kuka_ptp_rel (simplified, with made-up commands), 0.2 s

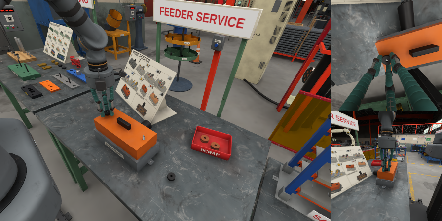R joints -93 77 40 105 -10 40 152, 412 257 953, 0 0 -100, 55 -83 0, 27. Torso joints 849. Base. Camera 178 -286 1385, 60 53 -60, 70 -71 7

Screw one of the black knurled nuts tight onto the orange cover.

PTP_REL {A1 2.53, A2 -2.78, A3 -0.89, A4 2.05, A5 0.44, A6 -1.33, A7 -24.50}
GRIP(37.6)
